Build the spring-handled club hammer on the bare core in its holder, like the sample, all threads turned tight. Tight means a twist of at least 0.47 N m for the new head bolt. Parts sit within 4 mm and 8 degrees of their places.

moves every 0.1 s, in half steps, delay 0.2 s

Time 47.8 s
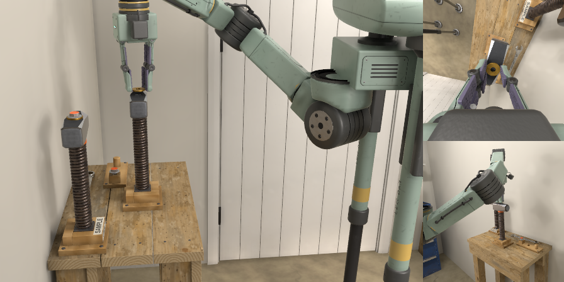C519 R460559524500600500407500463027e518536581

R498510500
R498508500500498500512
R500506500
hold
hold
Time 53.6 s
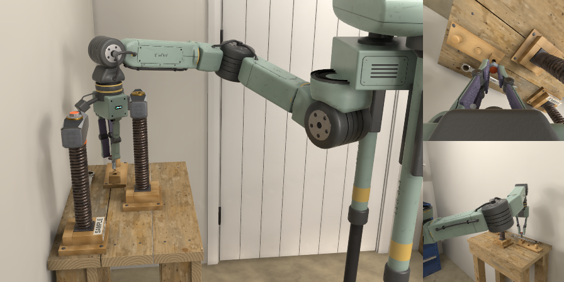C519 R439605546500600500563500423016e516560592

R490414484497434505500
R499412476497436507500
R503408467497438507500
R510410463499440504500
R515412464499440506500
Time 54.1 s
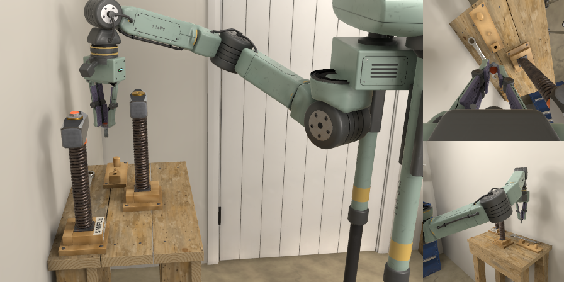C519 R437583542496600496595502468016e514553588

R521414463499438506500
R527416463500436508500
R533422464500436508500
R543426464500436508500
R552442468500436508500
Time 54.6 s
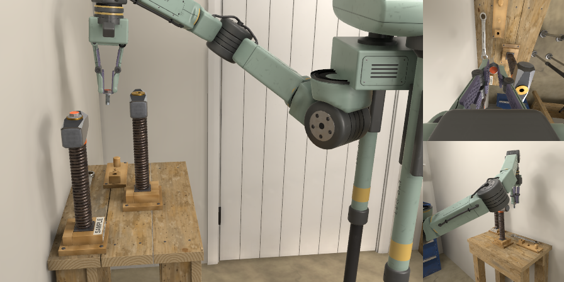C519 R442560532493599493597509524016e512544581

R563458470500436508500e519488510
R565482480502444508500e536486523
R563500486501454506500e539492528
R545512492500470502500e524504524
R524516497500484500500
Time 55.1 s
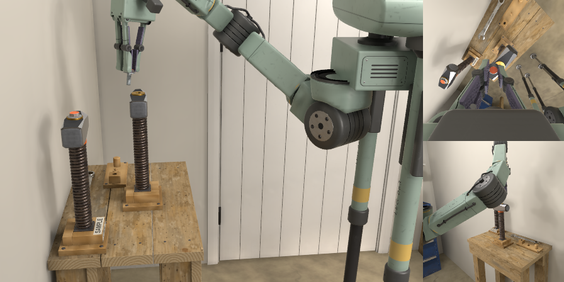C519 R457549525490599489569515571016e516540582

R508512498
R502506500
hold
hold
hold
R495506503
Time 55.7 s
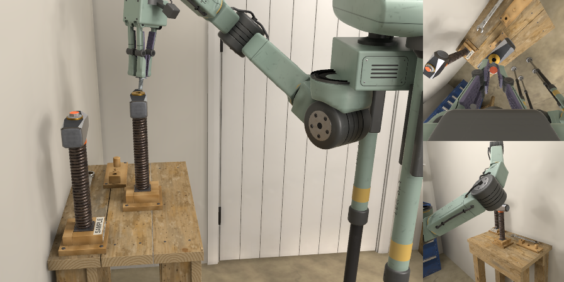C519 R462551524490599488561515578016e520541586

R490510508500500502500
hold
R497502503
R500504500
R500508500
R500508498
